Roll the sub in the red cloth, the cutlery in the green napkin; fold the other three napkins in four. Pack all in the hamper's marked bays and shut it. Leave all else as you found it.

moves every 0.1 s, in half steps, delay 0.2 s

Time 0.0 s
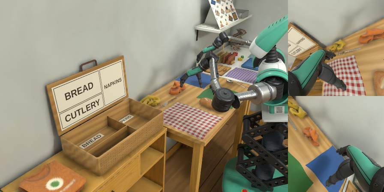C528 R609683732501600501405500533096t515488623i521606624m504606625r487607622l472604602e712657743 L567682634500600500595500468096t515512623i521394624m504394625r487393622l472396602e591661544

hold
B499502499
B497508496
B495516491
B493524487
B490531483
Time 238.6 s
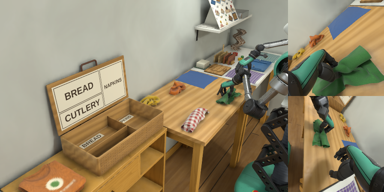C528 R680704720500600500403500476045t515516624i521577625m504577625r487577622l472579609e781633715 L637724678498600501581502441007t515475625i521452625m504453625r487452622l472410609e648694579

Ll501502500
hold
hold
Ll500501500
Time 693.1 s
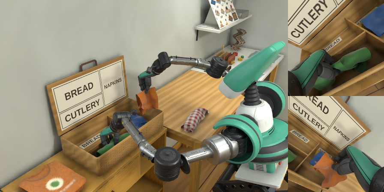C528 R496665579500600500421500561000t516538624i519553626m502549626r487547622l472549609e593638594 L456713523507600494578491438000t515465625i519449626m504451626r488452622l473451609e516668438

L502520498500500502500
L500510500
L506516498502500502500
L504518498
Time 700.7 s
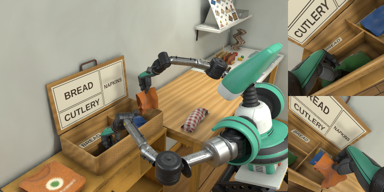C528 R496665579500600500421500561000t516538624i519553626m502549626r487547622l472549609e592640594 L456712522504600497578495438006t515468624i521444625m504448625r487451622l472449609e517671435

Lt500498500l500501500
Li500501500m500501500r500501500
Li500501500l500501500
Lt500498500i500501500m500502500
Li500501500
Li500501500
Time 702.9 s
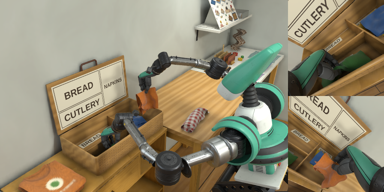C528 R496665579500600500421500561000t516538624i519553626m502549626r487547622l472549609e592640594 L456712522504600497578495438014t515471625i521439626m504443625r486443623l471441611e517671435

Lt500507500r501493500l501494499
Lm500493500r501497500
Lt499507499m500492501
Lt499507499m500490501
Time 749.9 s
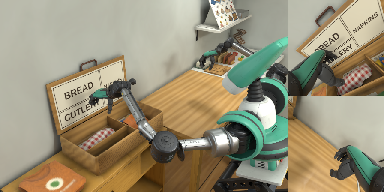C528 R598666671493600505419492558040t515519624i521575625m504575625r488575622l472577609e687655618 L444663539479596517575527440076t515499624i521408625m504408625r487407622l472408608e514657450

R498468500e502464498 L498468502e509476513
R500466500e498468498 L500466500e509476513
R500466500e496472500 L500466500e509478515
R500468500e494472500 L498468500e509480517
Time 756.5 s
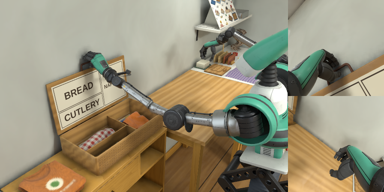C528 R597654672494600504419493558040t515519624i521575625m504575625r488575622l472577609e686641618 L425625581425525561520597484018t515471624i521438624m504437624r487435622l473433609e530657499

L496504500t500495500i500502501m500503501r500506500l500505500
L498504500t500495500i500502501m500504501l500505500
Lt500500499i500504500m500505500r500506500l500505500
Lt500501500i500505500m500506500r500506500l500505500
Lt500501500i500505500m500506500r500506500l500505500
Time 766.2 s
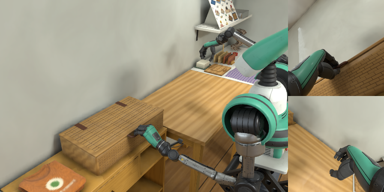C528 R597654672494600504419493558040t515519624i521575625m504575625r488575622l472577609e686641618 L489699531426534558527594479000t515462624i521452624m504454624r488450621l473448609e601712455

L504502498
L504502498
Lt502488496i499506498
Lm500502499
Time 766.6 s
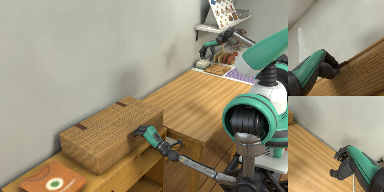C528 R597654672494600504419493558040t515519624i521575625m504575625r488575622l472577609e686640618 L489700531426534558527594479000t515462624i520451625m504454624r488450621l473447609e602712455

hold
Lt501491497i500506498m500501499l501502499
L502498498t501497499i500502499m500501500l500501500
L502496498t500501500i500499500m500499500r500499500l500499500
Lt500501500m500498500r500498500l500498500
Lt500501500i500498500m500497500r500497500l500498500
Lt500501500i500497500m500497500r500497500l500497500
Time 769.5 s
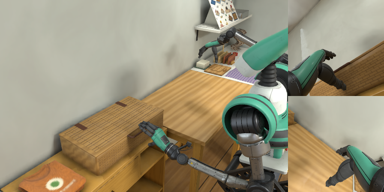C528 R599654671494600504419493558096t515488623i521604625m504606625r488607622l472604602e689640616 L498698523426534558527594479096t515512623i521395624m504394625r488393621l473398604e612709448

R506500496 L509488491502502502500
R506498496 L507484491
R506500496 L507480491
R506500496 L505476492
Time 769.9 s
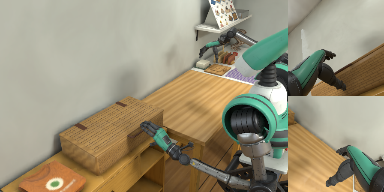C528 R600654670494600504419493558096t515488623i521604625m504606625r488607622l472604602e690639616 L500696521426533559526594480096t515512623i521395624m504394625r488393621l473399604e613708446

R506500496 L505472492
R506498496 L505470492502500502500
R506500496 L505468492
R506500496 L504464494
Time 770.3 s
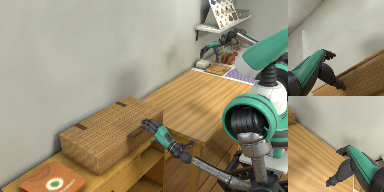C528 R601654669494600504419493558096t515488623i521604625m504606625r488607622l472604602e692638615 L501690520426533559526595480096t515512623i521395624m504394625r488393621l473399604e612707442

R506500496 L502462494
R506498496 L502460494500500502500
R506500496 L502458494
R506500496 L500460496
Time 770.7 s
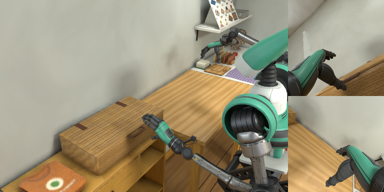C528 R603654668494600504419493558096t515488623i521604625m504606625r488607622l472604602e694637614 L502683518426532559525595480096t515512623i521395624m504394625r488393621l473399604e609706436

L500474498
R502498500
L500498500
hold
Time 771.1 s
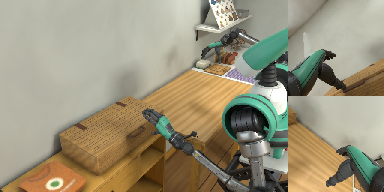C528 R603654668494600504419493558096t515488623i521604625m504606625r488607622l472604602e695636613 L502677518426531559525595480096t515512623i521395624m504394625r488393621l473399604e606705432

hold
hold
hold
hold
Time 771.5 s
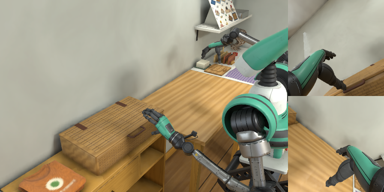C528 R603654668494600504419493558096t515488623i521604625m504606625r488607622l472604602e695636613 L502677518426531559524595480096t515512623i521395624m504394625r488393621l473398604e606705433

hold
hold
hold
hold
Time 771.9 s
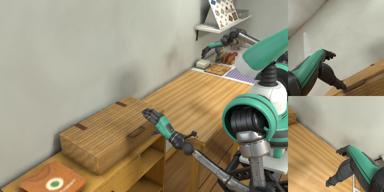C528 R603654668494600504419493558096t515488623i521604625m504606625r488607622l472604602e695636613 L502677518426531559524595480096t515512623i521395624m504394625r488393621l473398604e606705433

hold
hold
hold
hold
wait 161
done
